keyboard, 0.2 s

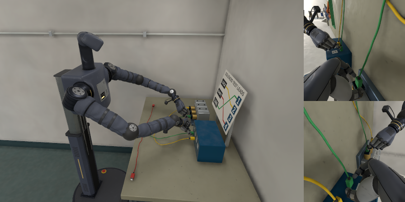R 265 788 1044, 73 68 -7, -1 11 99, 16, tips 19 26 124, 15 71 125, 7 44 66, -10 41 58, -21 40 53. L 286 792 1276, 77 64 -7, 19 -11 98, 17, tips 18 -25 124, 15 -70 126, 7 -43 67, -10 -41 59, -22 -40 54. Base. Camera 856, 0 46 89, 100 0 0

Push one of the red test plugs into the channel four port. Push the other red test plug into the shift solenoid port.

R> a28 r10 s17 e7 z4 middle -1 -1 3 ring 0 0 3 little -1 0 4 L> a21 r11 w14 q6 z2 thumb 0 -2 0 middle -1 -1 4 ring 0 2 4 little 0 0 3
